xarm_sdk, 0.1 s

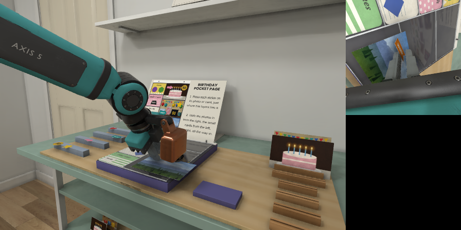R 537 -270 61, 53 -15 -84, 80 -23 55, 12. Camera -8 -464 288, 95 26 -19, 26 -97 0
arm.set_servo_cartesian([536.6, -270.4, 61.0, 146.6, 0.0, 74.3])
arm.set_gripper_position(94)

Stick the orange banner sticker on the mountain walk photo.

arm.set_servo_cartesian([538.2, -271.1, 58.7, 156.7, 0.1, 74.3])
